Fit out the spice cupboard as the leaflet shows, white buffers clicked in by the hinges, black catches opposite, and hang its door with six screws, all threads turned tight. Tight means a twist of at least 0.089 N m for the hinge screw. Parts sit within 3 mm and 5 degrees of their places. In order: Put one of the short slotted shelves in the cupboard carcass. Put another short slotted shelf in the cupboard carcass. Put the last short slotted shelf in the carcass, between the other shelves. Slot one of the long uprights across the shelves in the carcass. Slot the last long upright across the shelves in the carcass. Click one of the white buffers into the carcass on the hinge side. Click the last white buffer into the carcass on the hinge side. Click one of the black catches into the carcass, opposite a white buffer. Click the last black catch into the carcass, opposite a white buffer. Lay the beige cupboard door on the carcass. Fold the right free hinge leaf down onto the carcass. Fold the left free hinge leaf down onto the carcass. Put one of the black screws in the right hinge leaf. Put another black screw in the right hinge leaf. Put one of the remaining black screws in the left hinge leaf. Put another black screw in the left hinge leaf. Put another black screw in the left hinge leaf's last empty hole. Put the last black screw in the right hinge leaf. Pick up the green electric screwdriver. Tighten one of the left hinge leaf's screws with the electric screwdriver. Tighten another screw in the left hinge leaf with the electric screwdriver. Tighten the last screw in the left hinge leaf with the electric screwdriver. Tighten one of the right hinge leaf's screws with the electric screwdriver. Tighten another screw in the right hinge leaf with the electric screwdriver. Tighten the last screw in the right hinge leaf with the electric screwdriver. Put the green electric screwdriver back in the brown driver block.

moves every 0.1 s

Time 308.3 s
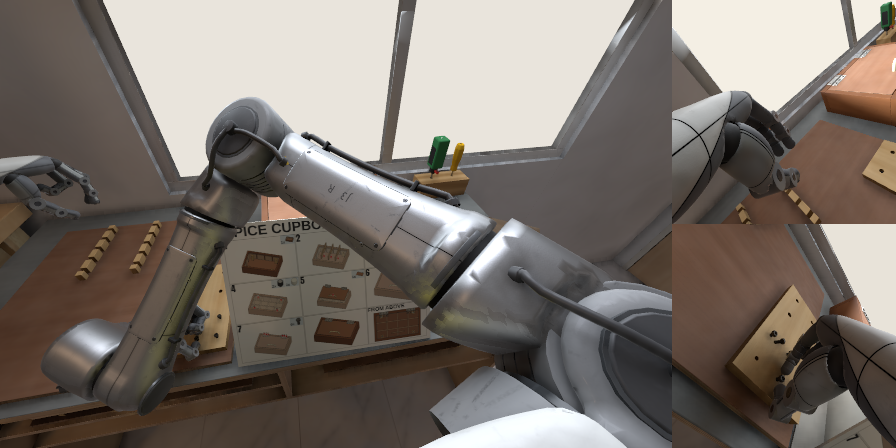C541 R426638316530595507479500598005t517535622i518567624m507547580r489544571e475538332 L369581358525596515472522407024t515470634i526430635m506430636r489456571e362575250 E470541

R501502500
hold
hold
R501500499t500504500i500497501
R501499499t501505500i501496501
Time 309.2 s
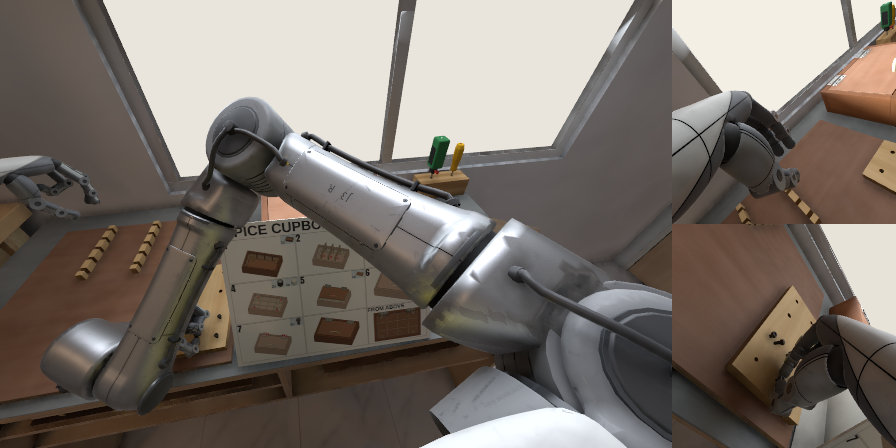C541 R426638316530595507479500598000t518541623i519562625m507547580r489544571e475538332 L368581358525596515472522407024t515470634i526430635m506430636r489456571e362575250 E470541

Rt500501499i500498498m500500499r500500498
Rm500500498
Rt500502499m500500497r500500497
Ri500499500
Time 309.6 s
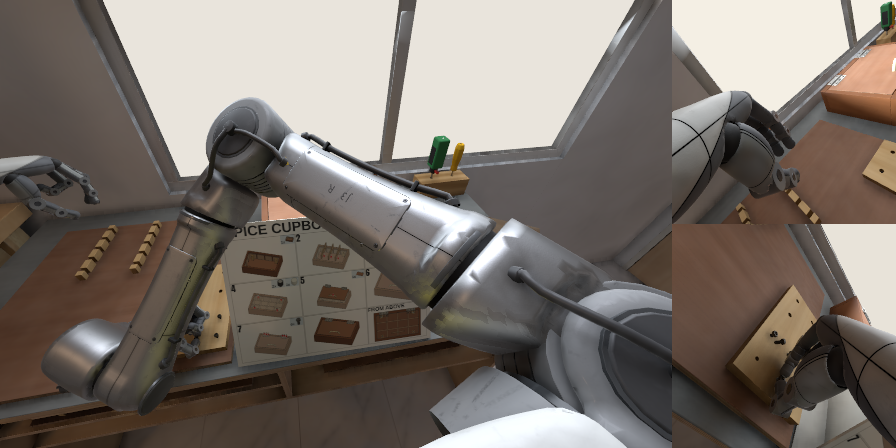C541 R426638316530595507479500598000t518540622i519562623m507547577r489544569e475538332 L368581358525596515472522407024t515470634i526430635m506430636r489456571e362575250 E470541

hold
hold
R501497500
R501494500
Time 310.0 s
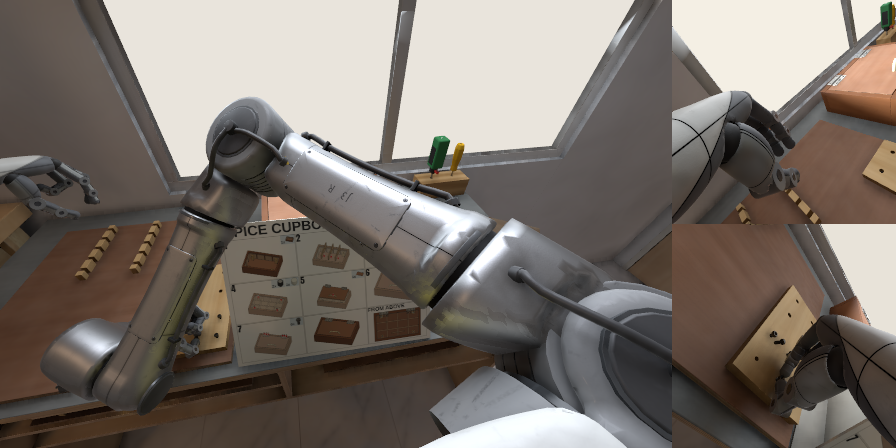C541 R426638316530595507479500598000t518541622i519563624m507547577r489544568e475538332 L368581358525596515472522407024t515470634i526430635m506430636r489456571e362575250 E470541

R501492500
R502491500
R502490500
R502489500
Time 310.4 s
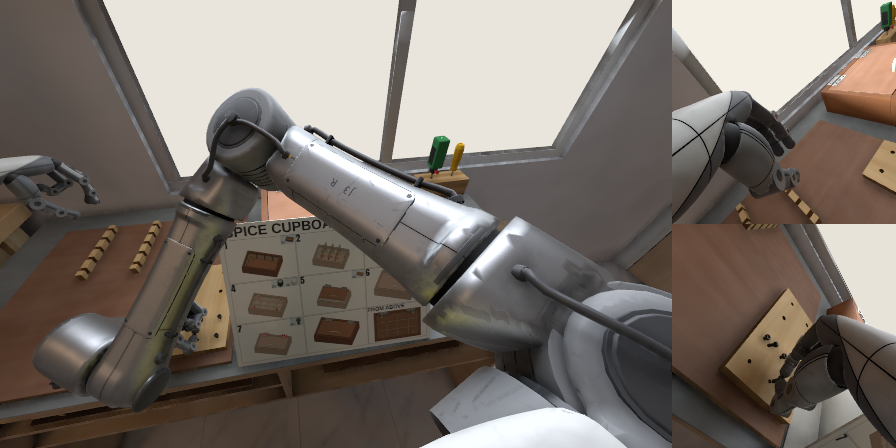C541 R426634316530595507478500598000t518541622i519563624m507547577r489544568e476536332 L369581358525596515472522407024t515470634i526430635m506430636r489456571e362575250 E470541

R501492500
hold
hold
R501499499
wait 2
